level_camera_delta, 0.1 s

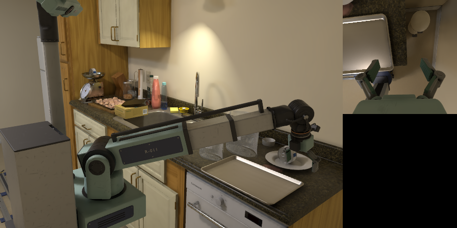R 496 489 1024, 21 97 16, 60 0 -80, 96. Base. Camera 1568, 0 28 96, 100 -1 0

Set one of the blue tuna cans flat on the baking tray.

R512511571505500494500
